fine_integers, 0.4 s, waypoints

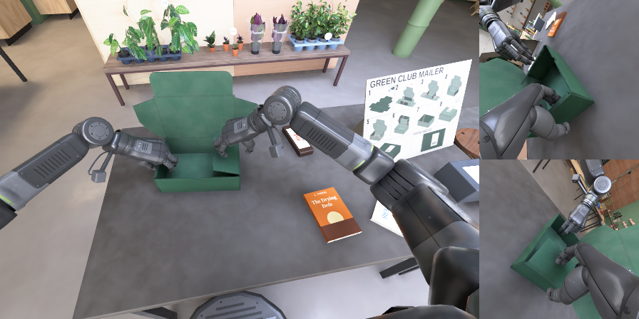R 514 -81 113, 26 -4 -97, 14 99 0, 55, tips 15 11 125, 23 78 125, 6 83 125, -10 40 66, -21 39 60. L 545 152 47, 28 -4 -96, 13 99 -1, 33, tips 15 -23 125, 24 -70 125, 6 -71 126, -10 -40 66, -21 -39 60. Base. Head -10 48. Camera 87 -14 596, 63 -12 -77, -17 -98 1
51363,-8104,11325,1948,28708,-290,5453,1523,1109,12455,2276,7810,12539,645,8315,12510,-969,4000,6568,-2142,3904,5959,54481,15232,4724,1792,28533,-378,3262,1532,-2285,12476,2411,-7028,12544,588,-7065,12561,-975,-3983,6559,-2107,-3932,5981,0,0,0,-1753,8381

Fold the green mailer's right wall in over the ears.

51592,-6689,5607,1946,28696,-261,5664,1501,1072,12440,2421,8472,12541,579,8274,12513,-973,3998,6577,-2149,3950,5909,54313,15292,3580,1868,28762,-237,3211,1511,-2265,12454,2344,-7108,12493,585,-7058,12565,-998,-4090,7266,-2161,-3937,5925,-12,0,3,-1745,8379
